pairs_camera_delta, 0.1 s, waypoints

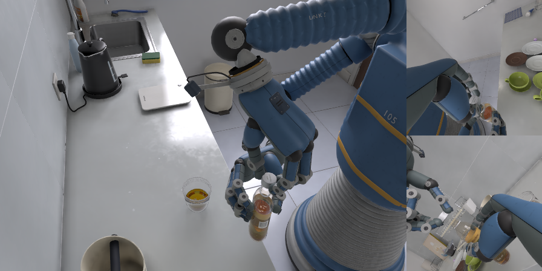R 150 178 793, 3 71 -70, -100 -1 -5, 43, tips 27 40 197, 36 110 199, 7 109 199, -22 107 193. L 149 94 699, 1 73 68, -76 -44 47, 20, tips 26 -50 197, 41 -97 199, 10 -95 198, -19 -69 90. Camera 1702, 0 -73 -69

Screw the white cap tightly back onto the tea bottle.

R: position x=+2 y=+4 z=-5 rotation rx=-0.2 ry=+0.2 rz=+0.3 grip=-14 thumb thumb_x=+4 thumb_y=+45 thumb_z=-15 index index_x=+0 index_y=-27 index_z=-8 middle middle_x=+0 middle_y=-14 middle_z=-4 ring ring_x=+0 ring_y=-5 ring_z=-1 | L: position x=+0 y=+0 z=+1 rotation rx=+0.0 ry=+2.2 rz=+2.1 grip=-14 thumb thumb_x=+5 thumb_y=-40 thumb_z=-16 index index_x=-3 index_y=+23 index_z=-9 middle middle_x=-1 middle_y=+18 middle_z=-9 ring ring_x=+0 ring_y=+0 ring_z=+0
